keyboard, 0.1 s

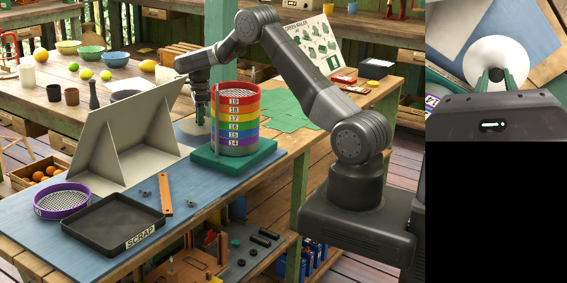R -47 722 1733, 0 100 0, -17 0 99, 33. Camera 796, 0 42 91, 100 0 0

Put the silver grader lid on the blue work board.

> f8 x31
